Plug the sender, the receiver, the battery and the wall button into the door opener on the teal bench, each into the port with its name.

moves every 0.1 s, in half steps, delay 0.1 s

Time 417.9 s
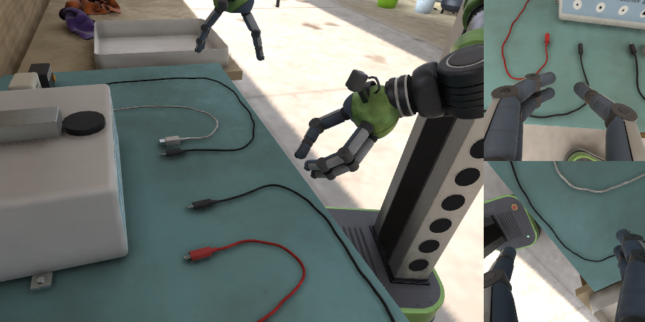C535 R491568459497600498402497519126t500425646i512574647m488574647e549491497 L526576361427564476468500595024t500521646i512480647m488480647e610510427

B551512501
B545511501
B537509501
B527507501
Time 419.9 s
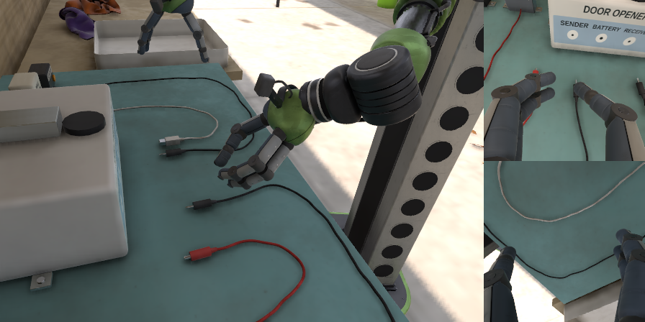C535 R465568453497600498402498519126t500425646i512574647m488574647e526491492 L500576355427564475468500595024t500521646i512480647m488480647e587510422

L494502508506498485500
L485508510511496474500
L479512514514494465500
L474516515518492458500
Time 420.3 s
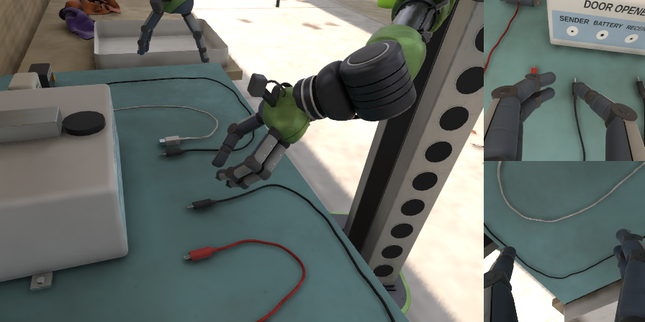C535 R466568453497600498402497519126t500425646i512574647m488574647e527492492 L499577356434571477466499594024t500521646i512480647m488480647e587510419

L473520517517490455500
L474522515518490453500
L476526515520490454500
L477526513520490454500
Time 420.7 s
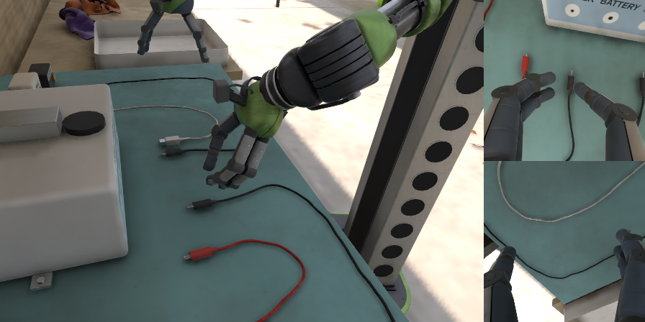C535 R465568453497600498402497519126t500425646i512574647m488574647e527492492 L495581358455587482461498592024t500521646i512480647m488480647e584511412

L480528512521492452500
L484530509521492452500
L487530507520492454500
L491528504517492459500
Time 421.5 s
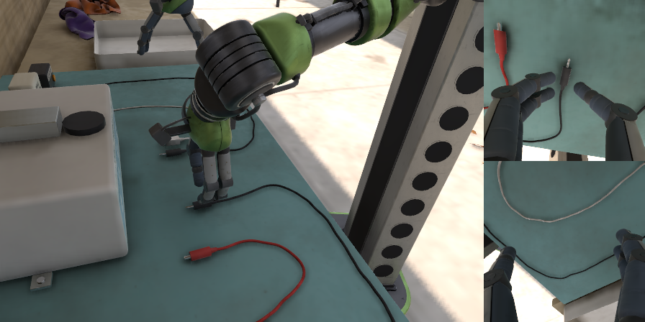C535 R465568452497600498402498519126t500425646i512574647m488574647e527492492 L491591360498600499453500588024t500521646i512480647m488480647e566510396

hold
hold
hold
L504504502
L504510502
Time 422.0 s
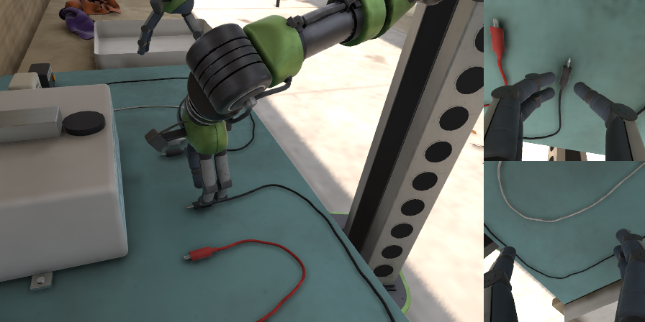C535 R465568453497600498402498519126t500425646i512574647m488574647e527492492 L491591360500600500452500588024t500521646i512480647m488480647e565510396

L504520502500502500500
L504526502
L504528502
L502524501
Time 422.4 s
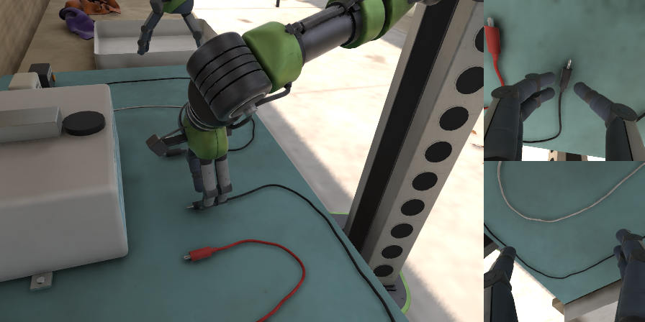C535 R465568453497600498402497519126t500425646i512574647m488574647e527492492 L491595361501600500453500588024t500521646i512480647m488480647e564510395

L502518501
L502512501
hold
hold
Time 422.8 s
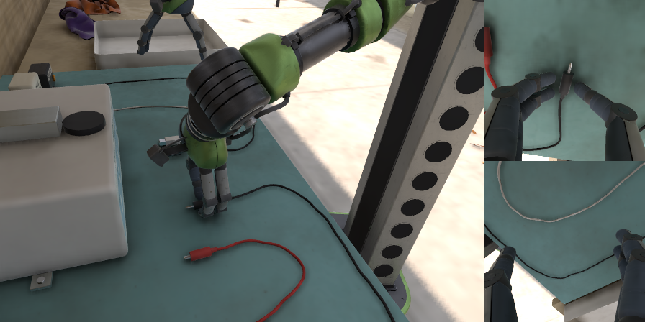C535 R465568453497600498402497519126t500425646i512574647m488574647e527492492 L491598360500600500453500588023t500521646i512480647m488480647e563510394

hold
hold
Lt500496500i500504500m500504500
Lt500495500i500505500m500505500
Lt500495500i500505500m500505500
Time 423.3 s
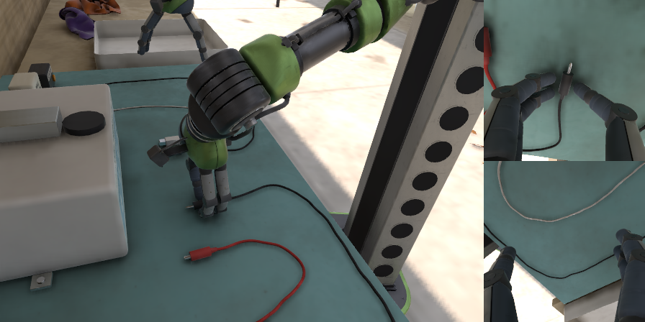C535 R465568453497600498402498519126t500425646i512574647m488574647e527492492 L491598361500600500453500588021t500520646i512482647m488482647e563510394

L504502502t500495500i500505500m500505500
Lt500495500i500505500m500505500
Lt500495500i500505500m500505500
Lt500499500i500505500m500500499
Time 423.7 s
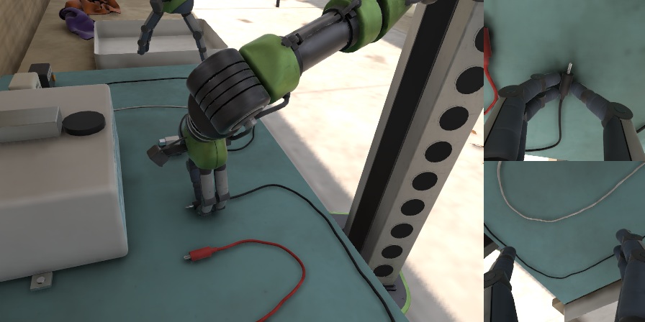C535 R465568453497600498402497519126t500425646i512574647m488574647e527492492 L491598361500600500453500588012t500516646i512487647m488487647e563510394

Lt500498499i500501499m500502499
Lt500490496i500506497m500508497
Lt500482492i500511495m500514495
Lt500478489i500515493m500517493
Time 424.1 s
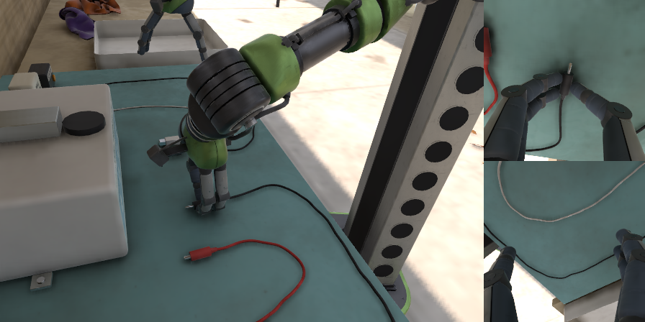C535 R465568453497600498402498519126t500425646i512574647m488574647e527492492 L491598361500600500453500588009t500515645i512489646m488488646e563510394

Li500515493
Lt500480491
Lt500481491i500516493
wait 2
L504492502
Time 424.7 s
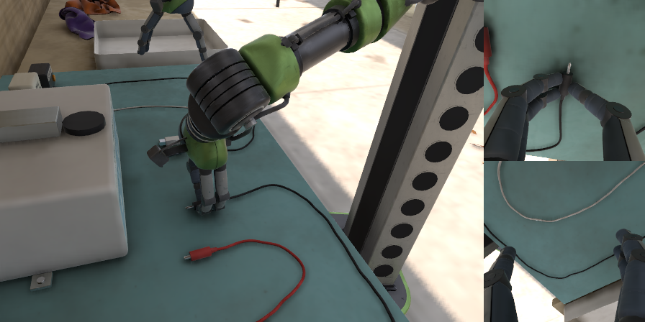C535 R465568453497600498402497519126t500425646i512574647m488574647e527492492 L491598360500600500453500588007t500513644i512490646m488488646e563510394

L503482504
L497464510t500483493i500514494m500515494
L489446517500502500500t500487495i500511495m500512495
L472434535500504500500
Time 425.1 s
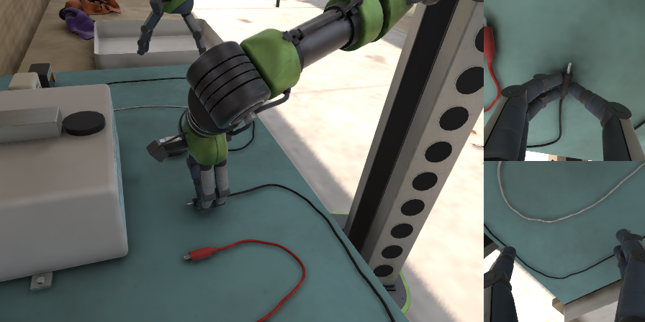C535 R465568452497600498402498519126t500425646i512574647m488574647e527492492 L491594361500600500453500588007t500513645i512490646m488488646e564510396

R503498504 L458428553500506500500
L444438570500506500500
L434452580500508500500
L428472584502508501500
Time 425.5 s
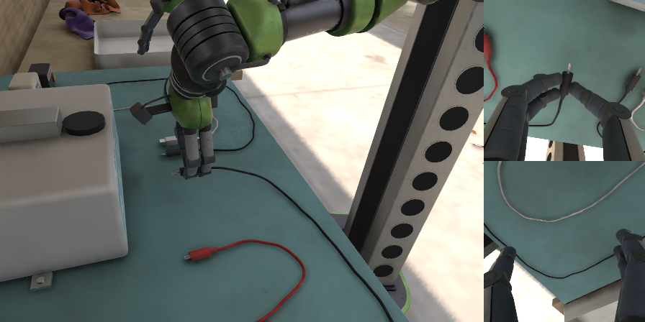C535 R465568453497600498402498519126t500425646i512574647m488574647e527492492 L482584371501600499456501590007t500514645i512490646m488488646e564510397

L422490583502508501500
L426504570502506501500
L436514552
L452516531t500484493i500512494m500514494
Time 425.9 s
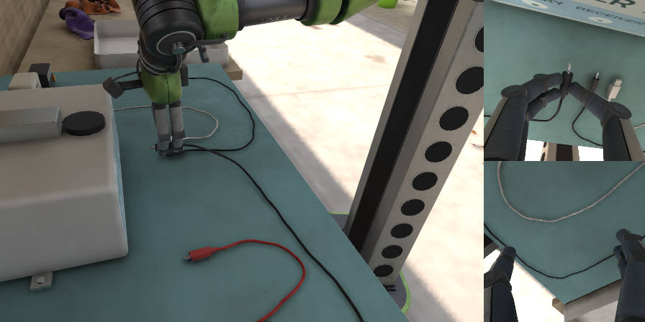C535 R465568453497600498402497519126t500425646i512574647m488574647e527492492 L470584382501600500460500591007t500514645i512490646m488488646e556509397

L467516514499502502500t500486494i500511495m500513495
L484510505m500512495
L495504502
hold
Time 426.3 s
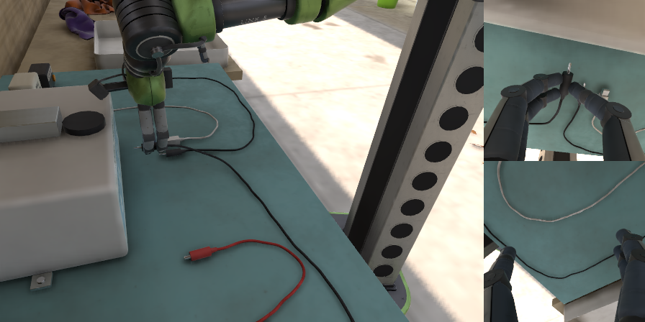C535 R465568453497600498402498519126t500425646i512574647m488574647e527492492 L466586384500600500460500592007t500514645i512490646m488488646e552507396

hold
L494498499
L484498496502498501500
L476498494
L472496492
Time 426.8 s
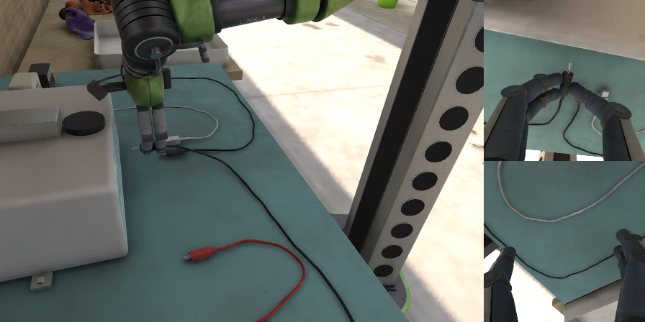C535 R465568453497600498402497519126t500425646i512574647m488574647e527492492 L465586383500600500460500592007t500514645i512490646m488488646e551507396

L476496494
L479496493
L484498496
L488498498
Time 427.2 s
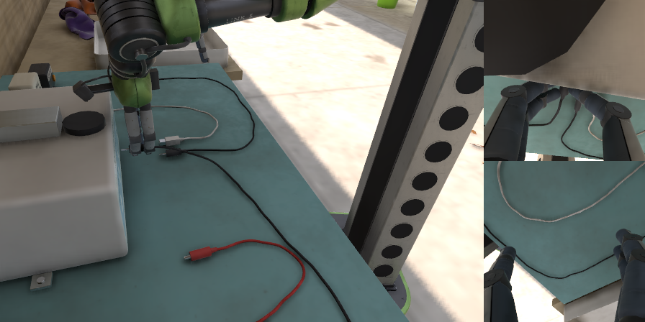C535 R465568453497600498402498519126t500425646i512574647m488574647e527492492 L460586382500600501460499591007t500514645i512490646m488488646e545505394

L490498497
L494498499
L494498499
Lt500485494i500512495m500514494
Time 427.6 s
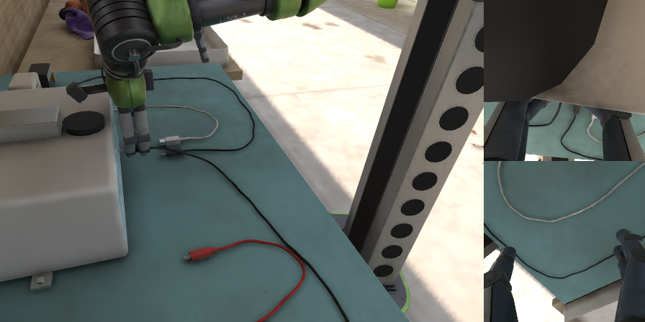C535 R466568453497600498402497519126t500425646i512574647m488574647e527492492 L459586381500600501460499591007t500514645i512490646m488488646e543504393

Lt500483492i500514494m500516493
L497496501t500481491i500515493m500517492
hold
hold
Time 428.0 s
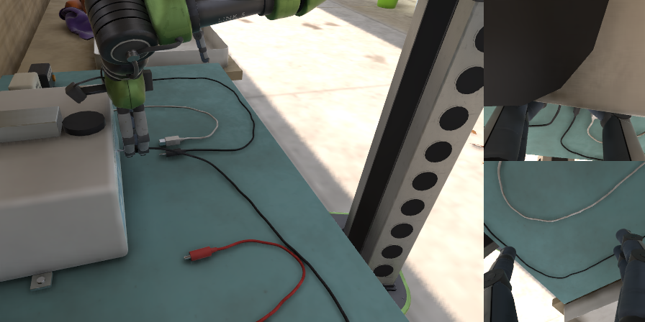C535 R465568453497600498402497519126t500425646i512574647m488574647e527492492 L458586381500600501460500591007t500513645i512490646m488488646e543504393

L494496499t500474486i500521489m500523488
L490496497t500473485i500523488m500524487
L485494494t500473485m500525487
L479494493498500504500
L477494492
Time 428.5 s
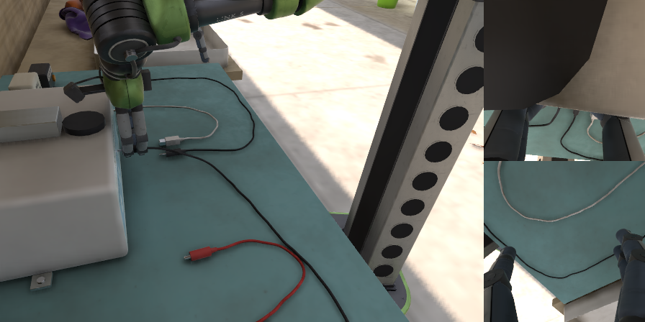C535 R466568453497600498402497519126t500425646i512574647m488574647e527492492 L457586381500600501460500591006t500513644i512490646m488489646e542503392

L473492490497500505500
L472492489
L473492490
Lt500472484i500522489m500524489
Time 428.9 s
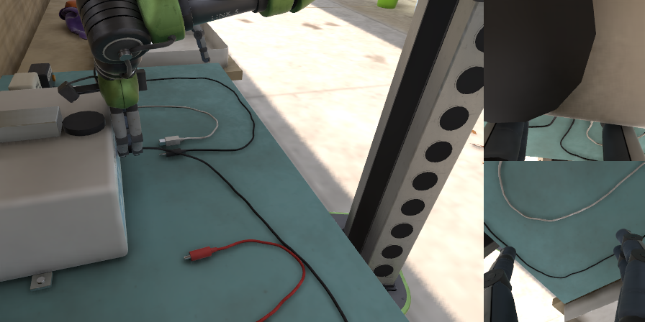C535 R466567453497600498402497519126t500425646i512574647m488574647e527492492 L456586380500600500460500592006t500513644i512490646m488488646e540502392

hold
hold
L488496496
L496498498499498502500
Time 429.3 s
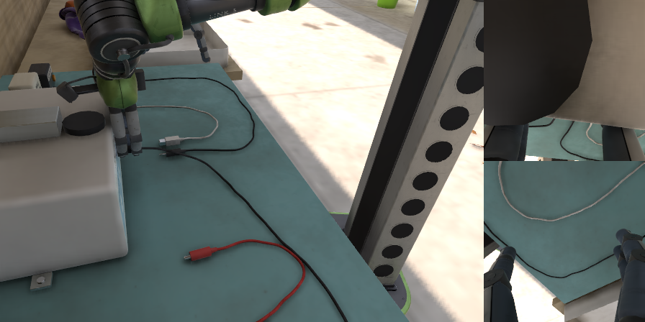C535 R466567453497600498402497519126t500425646i512574647m488574647e526491492 L456586380500600500460500592006t500512644i512490646m488488647e539502392

L504498502
L508500502500500500500
L508500502500500500500
hold
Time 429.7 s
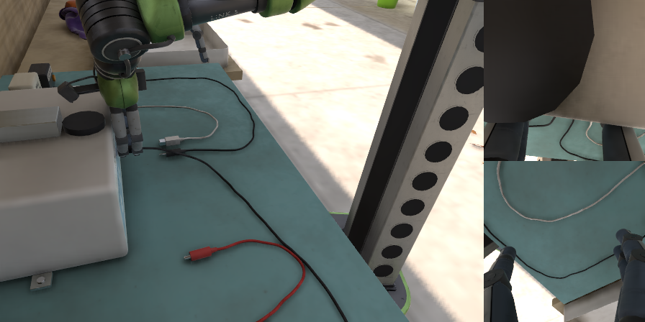C535 R465568453497600498402498519126t500425646i512574647m488574647e526492492 L456586380500600500459500591006t500512644i512490646m488488647e541503392

hold
hold
Lt500485493i500512495m500513495
Lt500499500i500500501m500500501
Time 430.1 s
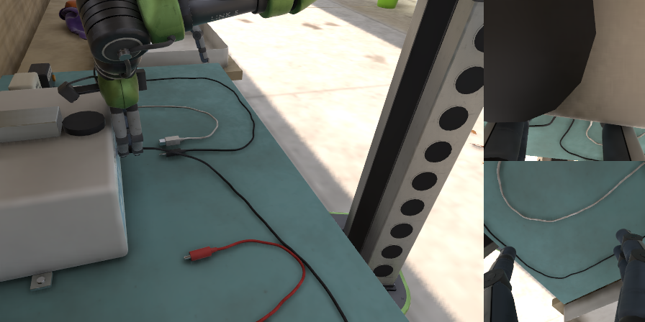C535 R465568453497600498402498519126t500425646i512574647m488574647e527492492 L456586380500600500459500591006t500512644i512490646m488488647e541503392

Lt500501500i500499500m500499500
L505500503t500502500i500497500m500497500
Lt500503499i500496499m500496499
Lt500505500i500492500m500493500
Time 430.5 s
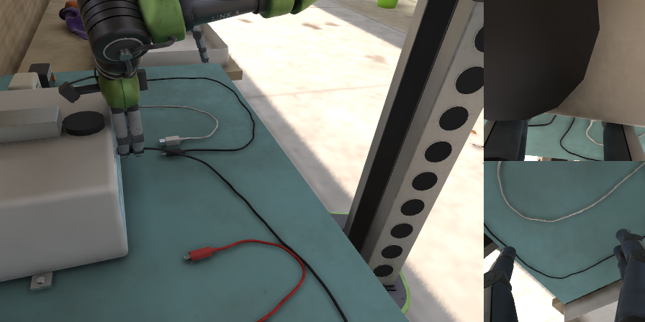C535 R465568453497600498402498519126t500425646i512574647m488574647e527492492 L457586380500600500459500591012t500516644i512487646m488485647e541503392

Lt500507501m500495500
Lt500504501
hold
hold
hold
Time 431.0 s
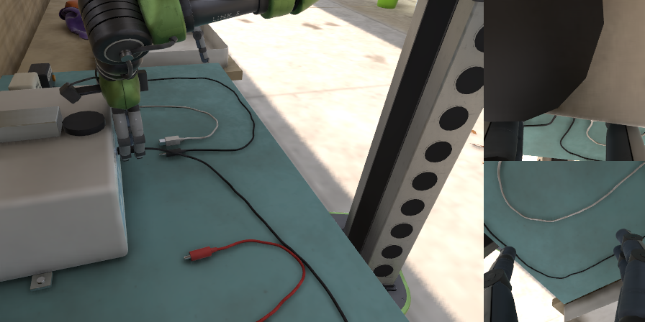C535 R465568453497600498402498519126t500425646i512574647m488574647e527492492 L457586380500600500459500591024t500521645i512480647m488480647e541503392

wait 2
L504496502
L505490503
L509478505
L525466518500498500500
L546456536500496500500
L568468559500494500500
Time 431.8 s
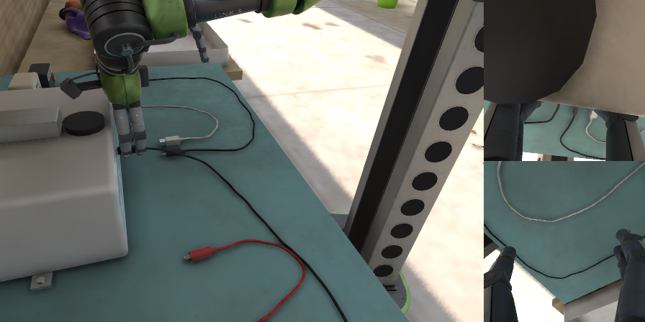C535 R465568453497600498402498519126t500425646i512574647m488574647e527492492 L458583382500600500459500591024t500521645i512480647m488480647e546506394

L581494577500492500500
L577528580500490500500
L561552569
L539560546500492500500
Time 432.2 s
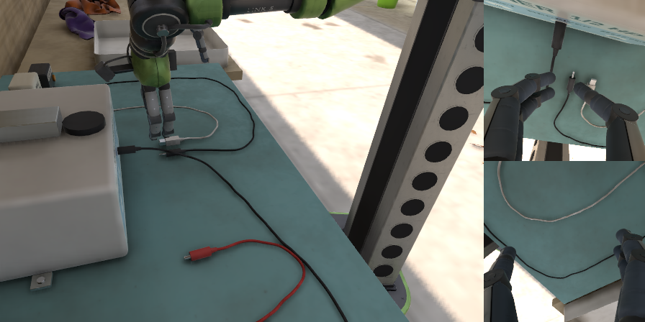C535 R466568453497600498402497519126t500425646i512574647m488574647e527492492 L470582393500600500455500589024t500521645i512480647m488480647e561510401

L522552527
L510536512
hold
hold
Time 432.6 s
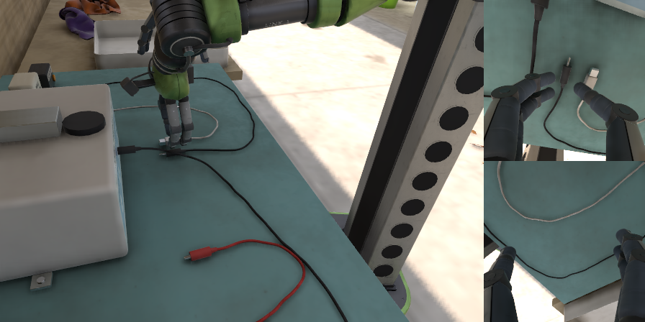C535 R465568453497600498402498519126t500425646i512574647m488574647e527492492 L473591397501600500452500588024t500521645i512480647m488480647e562510402

hold
L504498502
hold
hold
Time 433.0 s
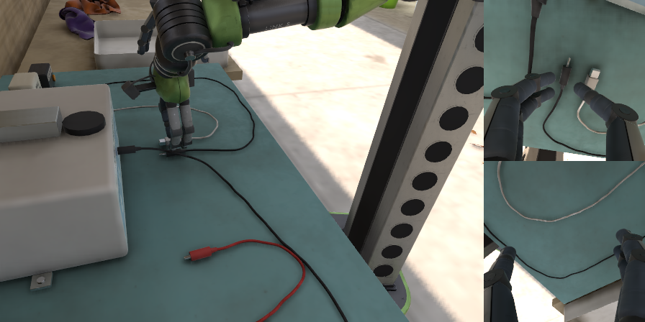C535 R466568453497600498402497519126t500425646i512574647m488574647e527492492 L473591397500600500452500588024t500521645i512480647m488480647e562510402

L502504501
L502510501
L502520501499500502500
L504528502
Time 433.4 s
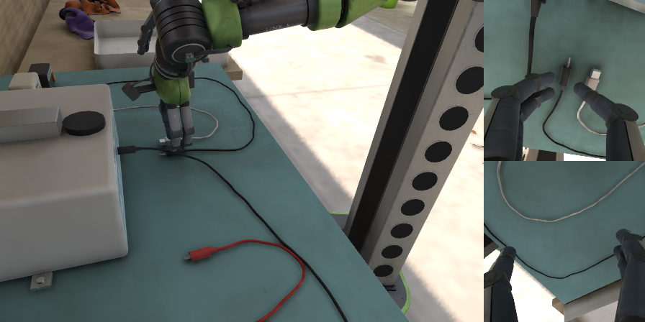C535 R465568453497600498402498519126t500425646i512574647m488574647e527492492 L473592397500600500452500588024t500521645i512480647m488480647e562510402

L504530502
L504526502t500497500i500504500m500505499
L501518503t500496500i500505500m500506499
L501512503t500496500i500505500m500506500
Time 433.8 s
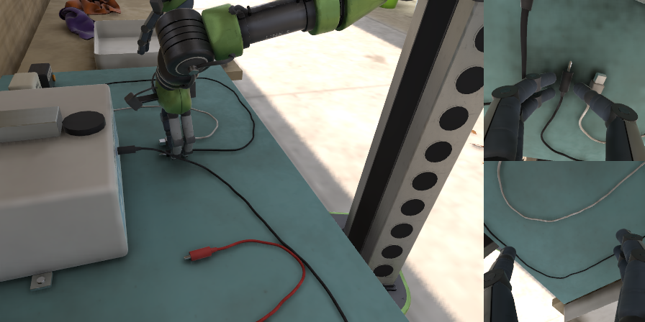C535 R465568453497600498402497519126t500425646i512574647m488574647e527492492 L474597397500600500452500588019t500519645i512483647m488484646e561510401

Lt500496500i500505500m500505500
L502502501t500496500i500505500m500505500
Lt500496500i500505500m500505500
Lt500501500i500505500m500500499
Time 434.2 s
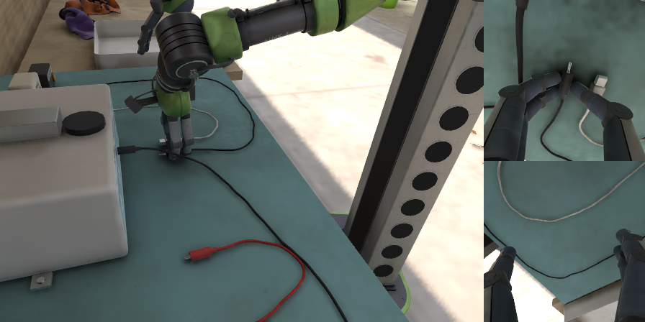C535 R466568453497600498402497519126t500425646i512574647m488574647e527492492 L473598397500600500452500588011t500515645i512488647m488487647e560510401

Lt500499500i500501500m500501500
Lt500491497i500506497m500507497
Lt500483493i500512495m500513495
Lt500479489i500516492m500518492
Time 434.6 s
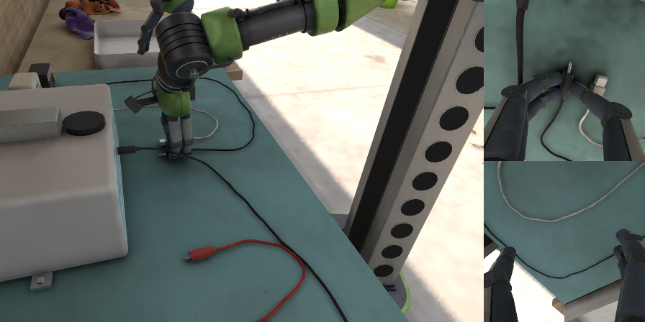C535 R465568453497600498402498519126t500425646i512574647m488574647e527492492 L473598397500600500452500588008t500514645i512490646m488488646e560510401

Lt500480490m500517493
L504494500i500516493
L503484499
L506466489
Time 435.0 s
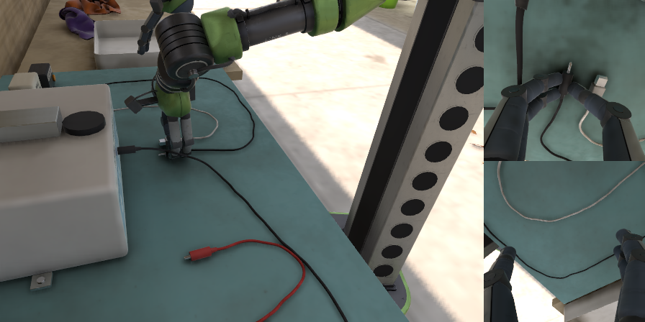C535 R465568453497600498402498519126t500425646i512574647m488574647e527492492 L474597397500600500452500588006t500513644i512490646m488488646e561510401

L505448478t500483492i500514493m500515493
L509438453500502500500t500487494i500511495m500512495
L514434428
L519442406500504500500
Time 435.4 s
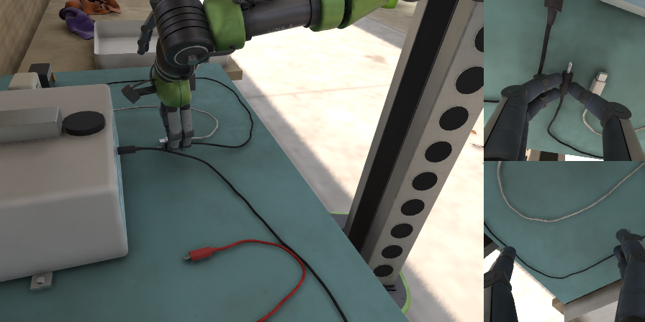C535 R465568453497600498402498519126t500425646i512574647m488574647e527492492 L475589391500600500453500588007t500513644i512490646m488488646e563510401

R502498501 L520454391501506498500t500486494i500512495m500513495
L519468383t500484493i500513494m500514494
L519478381499506497500t500486494i500512495m500513495
L515488379498506499500i500511495m500512495
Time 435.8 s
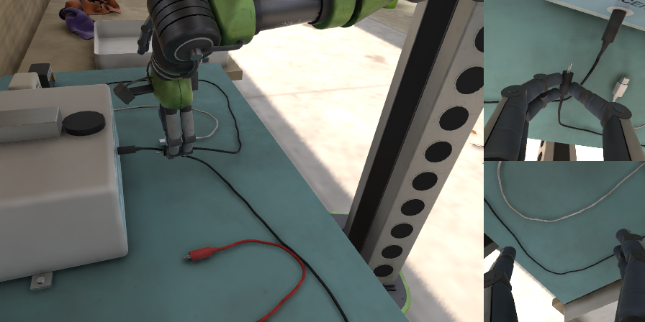C535 R465568453497600498402498519126t500425646i512574647m488574647e527492492 L477583373500600501455499590007t500513644i512490646m488488646e561510397

L511498381498506499500t500487494
L505506394
L497514412498504499500
L492516439
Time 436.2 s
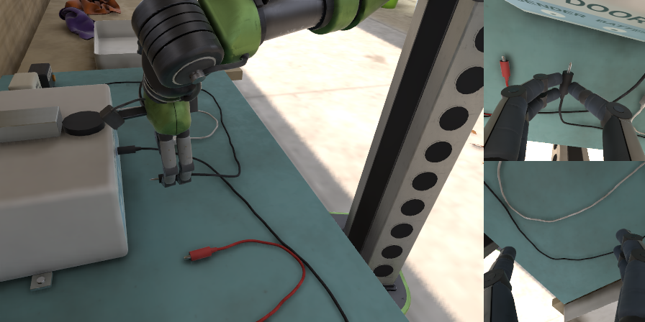C535 R465568453497600498402497519126t500425646i512574647m488574647e527492492 L479583355500600501458499591007t500513644i512490646m488488647e554507388

L489516465
L492510485
L497504496500500500500
hold
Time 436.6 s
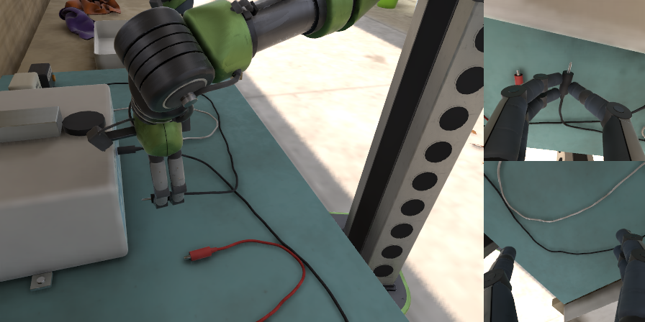C535 R465568453497600498402498519126t500425646i512574647m488574647e527492492 L477586350501600500459500591007t500513644i512490646m488488647e550505385

hold
hold
L494498499t500484493i500513494m500514494
L484498496t500481491i500516493m500517493
L475496496500498500500t500480490m500517492
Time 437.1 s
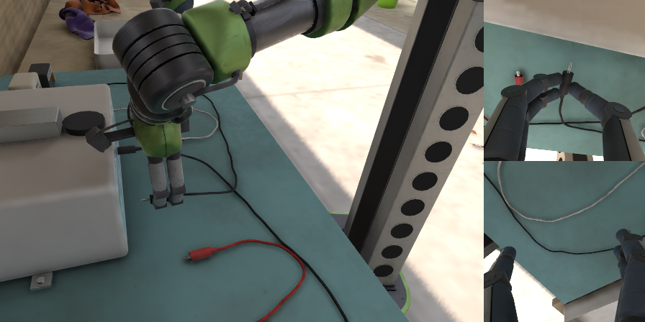C535 R465568453497600498402497519126t500425646i512574647m488574647e527492492 L476586350501600501459500591007t500513644i512490646m488488646e549504384

L472496494
L473496495
L480498496
L484498496
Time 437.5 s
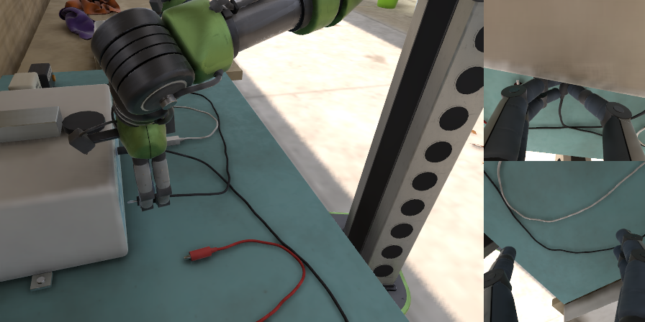C535 R465568453497600498402498519126t500425646i512574647m488574647e527492492 L471586349501600501458500591006t500513644i512490646m488489646e545502381

L488498496
L487496495
L482496495499500502500
L477494492498500504500
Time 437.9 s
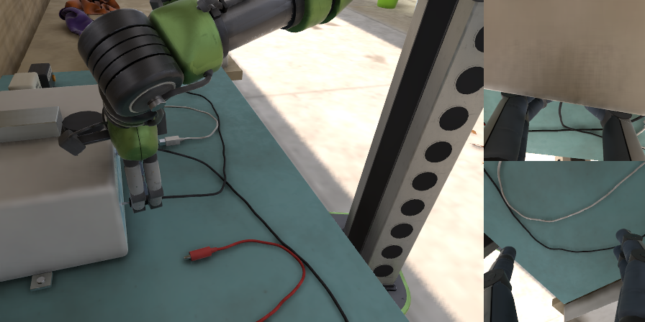C535 R465568453497600498402497519126t500425646i512574647m488574647e527492492 L469586348501600501458500591006t500513644i512490646m488489646e542501380

L473494490t500478488i500519491m500520491
L474492489497500505500t500475486i500521489m500522489
L473492488t500473484i500523488m500524488
L478494490
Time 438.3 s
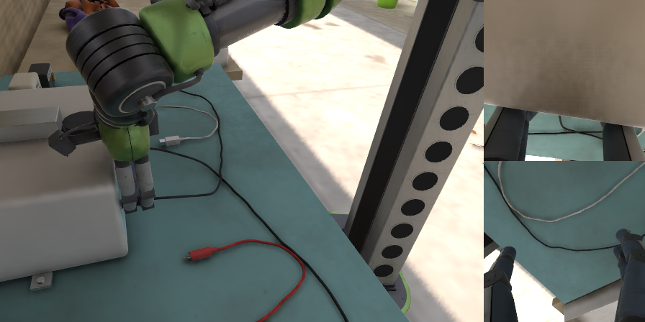C535 R466567453497600498402497519126t500425646i512574647m488574647e527492492 L467586347500600501458500591006t500512644i512490646m488488646e540499378

L479492489497500505500
hold
hold
L488494493498500504500
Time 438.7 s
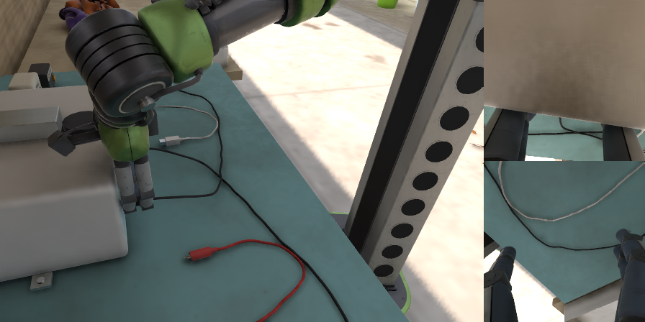C535 R466567453497600498402497519126t500425646i512574647m488574647e526491492 L467586347500600500458500591006t500512644i512490646m488488646e539499378

L496496498499500502500
L504496502500500500500
L507498504
L507498504
